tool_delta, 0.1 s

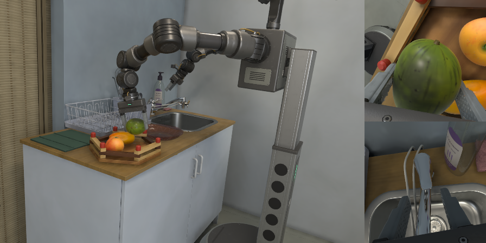R -70 264 1995, -54 81 23, 38 0 92, 45. L -169 341 1217, 24 97 -4, -96 24 15, 81. Base. Camera 1311, 2 24 97, 100 -9 0

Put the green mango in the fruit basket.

R500500500 L500499499500500500498 B500500500
